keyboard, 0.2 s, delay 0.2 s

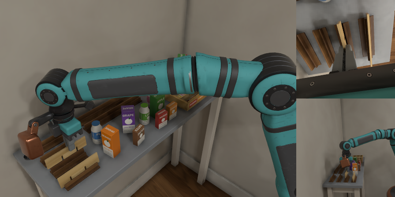R -247 607 587, 0 100 0, 73 0 -68, 3. Camera 685, 0 58 81, 100 0 0

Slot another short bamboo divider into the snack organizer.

> d24 r29 w22 e5 x3
